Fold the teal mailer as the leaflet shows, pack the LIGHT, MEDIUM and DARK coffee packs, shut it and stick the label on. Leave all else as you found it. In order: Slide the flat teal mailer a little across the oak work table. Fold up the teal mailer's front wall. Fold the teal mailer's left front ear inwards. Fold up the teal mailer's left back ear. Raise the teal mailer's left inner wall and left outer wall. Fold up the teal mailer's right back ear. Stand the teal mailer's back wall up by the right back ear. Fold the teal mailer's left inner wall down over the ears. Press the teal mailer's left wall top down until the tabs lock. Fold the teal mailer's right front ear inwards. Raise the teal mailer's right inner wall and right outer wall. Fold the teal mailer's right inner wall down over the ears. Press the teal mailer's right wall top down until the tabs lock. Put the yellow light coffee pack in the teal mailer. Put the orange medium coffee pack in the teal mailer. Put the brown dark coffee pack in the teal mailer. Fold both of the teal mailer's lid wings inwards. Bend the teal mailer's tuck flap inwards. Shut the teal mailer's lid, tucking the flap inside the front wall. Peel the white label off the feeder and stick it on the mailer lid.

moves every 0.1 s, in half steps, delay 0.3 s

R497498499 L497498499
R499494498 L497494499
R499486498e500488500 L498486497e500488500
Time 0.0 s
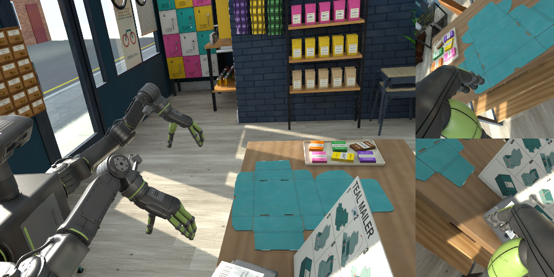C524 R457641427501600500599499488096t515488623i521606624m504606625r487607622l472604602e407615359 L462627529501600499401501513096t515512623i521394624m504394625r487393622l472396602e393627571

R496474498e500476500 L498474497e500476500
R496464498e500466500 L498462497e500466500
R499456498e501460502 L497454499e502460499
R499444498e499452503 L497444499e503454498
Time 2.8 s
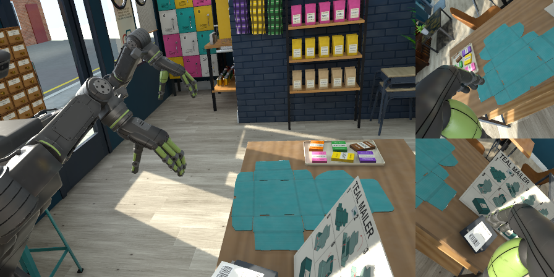C524 R457594427501600500599499488096t515488623i521606624m504606625r487607622l472604602e407568359 L462581529500600499401500513096t515512623i521394624m504394625r487393622l472396602e393580571

B501502500
B503508499
B506516498
B509524497
B512531496
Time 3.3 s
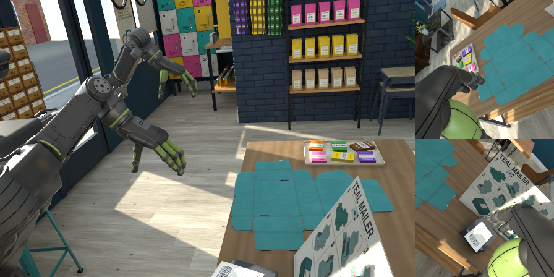C524 R457594427501600500599499488096t515488623i521606624m504606625r487607622l472604602e407568360 L462580530501600500401501513096t515512623i521394624m504394625r487393622l472396602e393580572

B514537496
R499498503 B517542495
B519547494
B520552494
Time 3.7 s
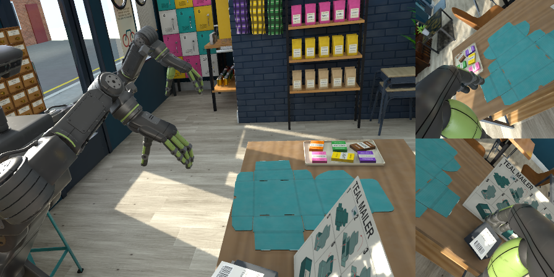C524 R463594436501600500599499487096t515488623i521606624m504606625r487607622l472604602e411568368 L469580539500600500401501514096t515512623i521394624m504394625r487393622l472396602e399580580

B521556494
B522558493
B523559492
B524560493
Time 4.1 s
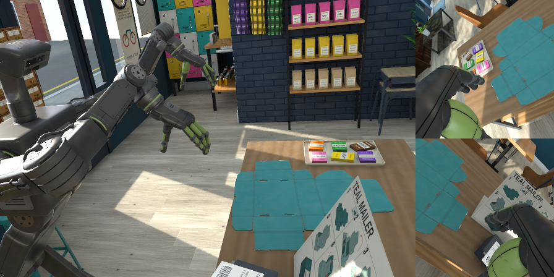C524 R474594453501600500599499485096t515488623i521606624m504606625r487607622l472604602e420568386 L481580556500600500401500516096t515512623i521394624m504394625r487393622l472396602e412580598

B524560493
B523559493
B521556493
B520553494
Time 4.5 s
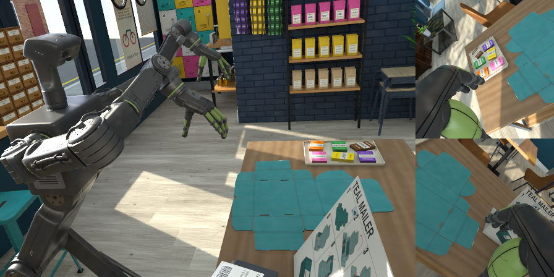C524 R487594475501600500599499483096t515488623i521606624m504606625r487607622l472604602e432568408 L496580578500600499402501518096t515512623i521394624m504394625r487393622l472396602e428580620

B519549494
B517544495
B515538495
B513532496
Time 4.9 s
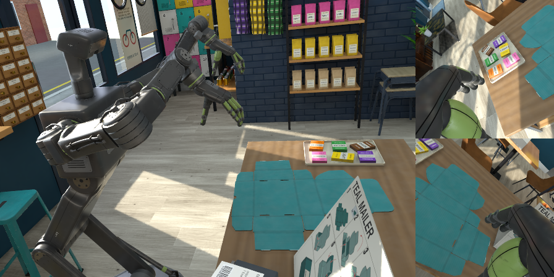C524 R500594495501600500598499481096t515488623i521606624m504606625r487607622l472604602e443568429 L511581597500600499402500520096t515512623i521394624m504394625r487393622l472396602e444580641

B510525497
B507518498
B504511499
hold
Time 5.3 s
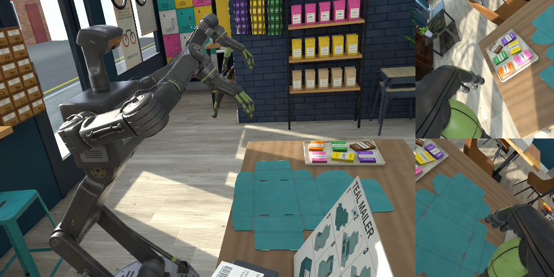C524 R508594507501600500598499479096t515488623i521606624m504606625r487607622l472604602e451568443 L522581610500600499402500521096t515512623i521394624m504394625r487393622l472396602e456580656

hold
hold
hold
hold
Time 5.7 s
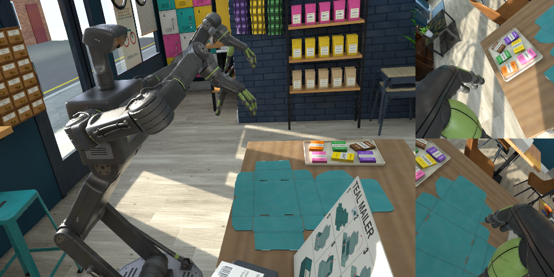C524 R510594510501600500598499479096t515488623i521606624m504606625r487607622l472604602e454568447 L524580613500600499402501521096t515512623i521394624m504394625r487393622l472396602e459580660

hold
hold
hold
hold
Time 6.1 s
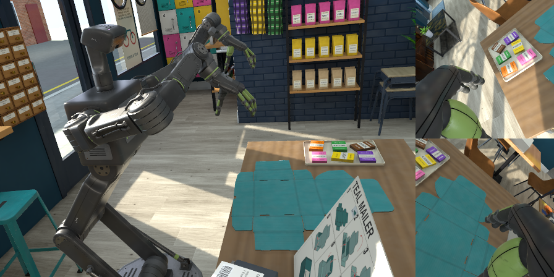C524 R510594510501600500598499479096t515488623i521606624m504606625r487607622l472604602e454568448 L524580613500600499402501521096t515512623i521394624m504394625r487393622l472396602e459580660

hold
hold
R497500502503500501500
R495504508507498503500
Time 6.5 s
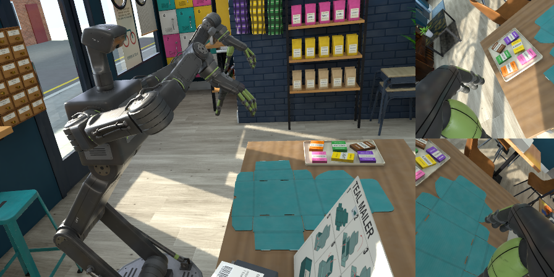C524 R510594510501600500598499479096t515488623i521606624m504606625r487607622l472604602e454568448 L524580613500600499402500521096t515512623i521394624m504394625r487393622l472396602e459580660

R494508513510496505500 L497498499
R493512519514496508500e502506499
R489514528521494511500e501506497
R486516535527494514500e501508497
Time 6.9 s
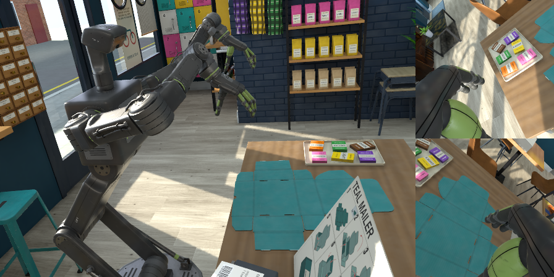C524 R510595512498600504598502481096t515488623i521606624m504606625r487607622l472604602e455569448 L524580613500600499402501521096t515512623i521394624m504394625r487393622l472396602e459580660

R484516543532494518500e502518496
R481514549538494519500e504524495
R478510556543494520500e503524493
R478502559550496523500e503524493
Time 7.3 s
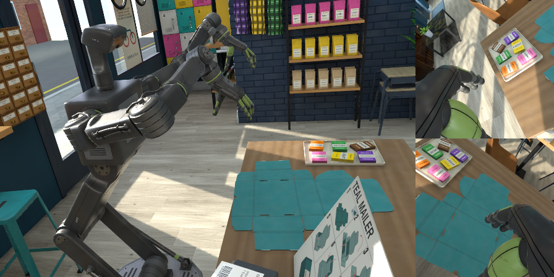C524 R508599519490598519598513486096t515488623i521606624m504606625r487607622l472604602e455570447 L524581613500600499402500521096t515512623i521394624m504394625r487393622l472396602e459580660

R478494559555498527500e503528493
R479480560561502530500e498526489
R483468560566506534500e499530491
R490452556570510536500e500532493
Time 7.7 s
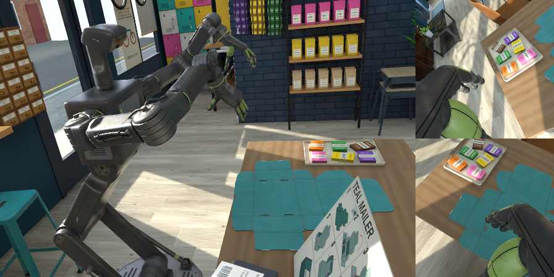C524 R503600533473583549594533498096t515488623i521606624m504606625r487607622l472604602e455575446 L524580613500600499402501521096t515512623i521394624m504394625r487393622l472396602e459580660

R501438547574516539500e499536491
R514426534579522543500e499538491
R529416517580526544500e496534490
R546412497578530545500e494526490
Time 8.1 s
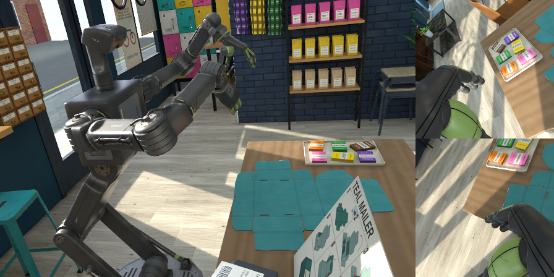C524 R500590547459540582583553515096t515488623i521606624m504606625r487607622l472604602e455581444 L524581613500600499402500521096t515512623i521394624m504394625r487393622l472396602e459580660

R560418479577534548500e495530492
R574424460577538551500e495530492
R587440439574542555500e495526492
R596462419574544558500e492528491
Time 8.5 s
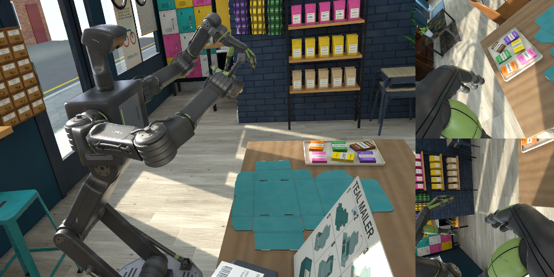C524 R508570551475476594567565535096t515488623i521606624m504606625r487607622l472604602e454588442 L524581613500600499402500521096t515512623i521394624m504394625r487393622l472396602e459580660

R602488403573546560500e492526491
R603512386571550564500e493522493
R601552375567552569500e489530490
R585574369564554568500e490526492
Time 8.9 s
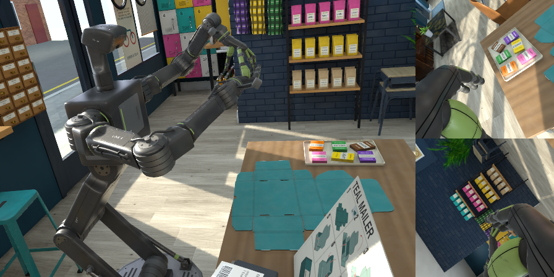C524 R530557536522428566553566554096t515488623i521606624m504606625r487607622l472604602e453593440 L524580613500600499402501521096t515512623i521394624m504394625r487393622l472396602e459580660

R570608367560556573500e490522492
R549634370558556574500
R522656377555558576500
R499668390552558579500
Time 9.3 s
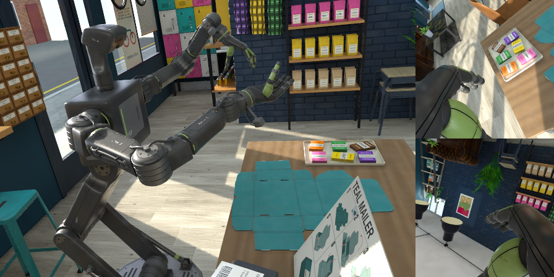C524 R553570507575434511543561566096t515488623i521606624m504606625r487607622l472604602e451599438 L524580613500600499402501521096t515512623i521394624m504394625r487393622l472396602e459580660

R483662409551552577500
R477642434550544572500
R478612462549538564500e515496517
R482584483550534554500e521490522
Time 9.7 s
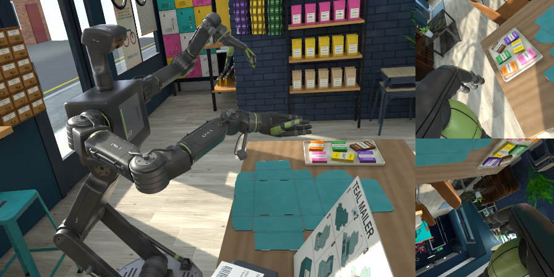C524 R558611478589499455538556574096t515488623i521606624m504606625r487607622l472604602e449604436 L524580613500600499402501521096t515512623i521394624m504394625r487393622l472396602e459580660

R486562497549530545500e521486522
R487546506549528540500e522486524
R485534514547526537500e518484522
R486524518546524535500e517486523
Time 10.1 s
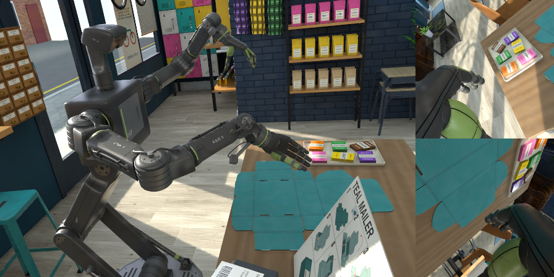C524 R555632472569546444536545582096t515488623i521606624m504606625r487607622l472604602e451603439 L524580613500600499402501521096t515512623i521394624m504394625r487393622l472396602e459580660

R485518521543524532500e517490523
R485508526541524528500e516488521
R487500525538520526500e516490521
R489496524535518523500e514492519
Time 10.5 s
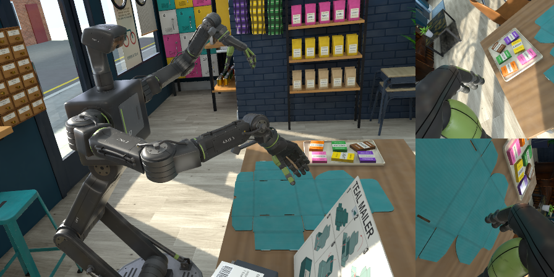C524 R551641476541580456542527587096t515488623i521606624m504606625r487607622l472604602e455600444 L524580613500600499402501521096t515512623i521394624m504394625r487393622l472396602e459580660

R489492524534516521500e510490515
R492488524531514519500e508492516
R494486520527514516500e511494517
R495486518523512514500e510494515
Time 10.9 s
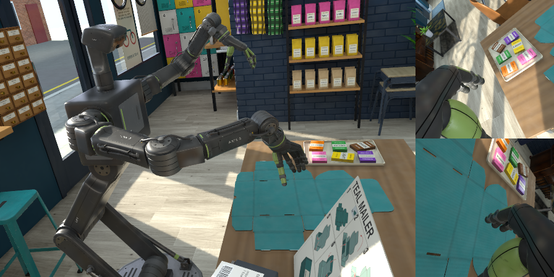C524 R548642482519595476551512585096t515488623i521606624m504606625r487607622l472604602e458598447 L524580613500600499402501521096t515512623i521394624m504394625r487393622l472396602e459580660

R495486515518510510500e506494510
R496486512514508508500e506498510
R495488508511506507500e506498510
R496492505510502505500e506498510
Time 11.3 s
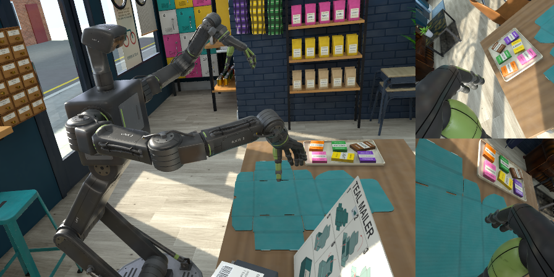C524 R547640488506600493558502581096t515488623i521606624m504606625r487607622l472604602e460596450 L524581613500600499402500521096t515512623i521394624m504394625r487393622l472396602e459580660

hold
hold
R497496499500502500500
hold
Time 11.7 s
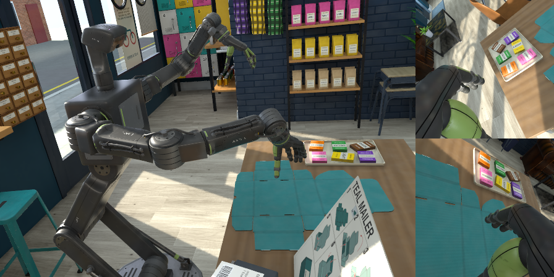C524 R546638490501600501561498580096t515488623i521606624m504606625r487607622l472604602e460595451 L524581613500600499402500521096t515512623i521394624m504394625r487393622l472396602e459580660

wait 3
R496498498
R493498497
hold
hold
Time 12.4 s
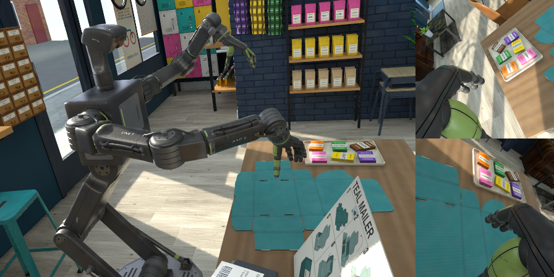C524 R546638490501600501561499579096t515488623i521606624m504606625r487607622l472604602e460595451 L524581613500600499402501521096t515512623i521394624m504394625r487393622l472396602e459580660

hold
L498498497
L500504488501498502500
L503512470504496502500
L507524451508492502500
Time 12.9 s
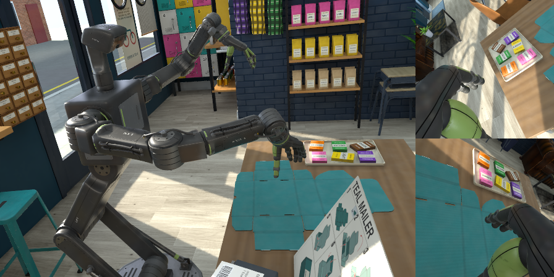C524 R546638490501600501561499579096t515488623i521606624m504606625r487607622l472604602e460595451 L524580613500600499402501521096t515512623i521394624m504394625r487393622l472396602e459580660

L510534433511488503500
L510544414514486503500e548488453
L506552400516486499500e552484444
L501558388516484492500e556486434
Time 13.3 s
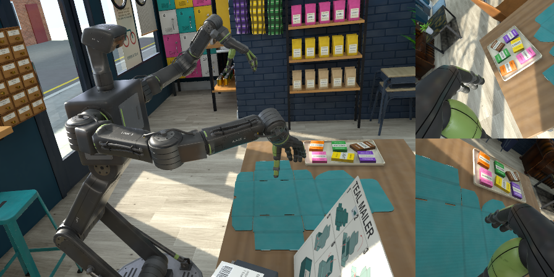C524 R546638490501600501561499579096t515488623i521606624m504606625r487607622l472604602e460595451 L525584608499600502402499518096t515512623i521394624m504394625r487393622l472396602e462580658

L493564379516484488500e560490422
L482568374514488482500e560494411
L473570371510490475500e554492402
L461568371504494469500e548496396
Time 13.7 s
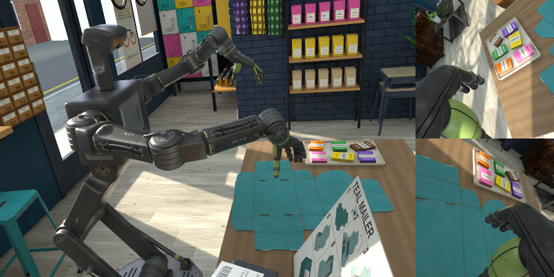C524 R546638490501600501561499579096t515488623i521606624m504606625r487607622l472604602e460595451 L527595588498599513400498507096t515512623i521394624m504394625r487393622l472396602e473577646

L449566374498500466500e541498392
L439564380493506467500e533500390
L431560390487510468500e525506392
L424554401481514469500e515506396
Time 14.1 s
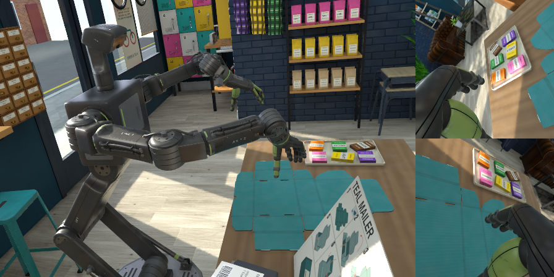C524 R546638490501600501561499579096t515488623i521606624m504606625r487607622l472604602e460595451 L523610561514597522401514500096t515512623i521394624m504394625r487393622l472396602e485575626

L423548414479518473500e508504408
L424540427477520479500e501506415
L425536441477520486500e497510424
L433530453479518489500e496506437
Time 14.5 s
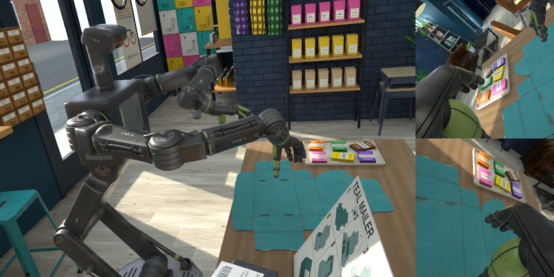C524 R546638489501600501561498579096t515488623i521606624m504606625r487607622l472604602e460595451 L510624536538592512408538504096t515512623i521394624m504394625r487393622l472396602e491576603

L445522466482516495500e494504452
L458514479486512497500e494504468
L474506488492508498500e494502480
L486504497
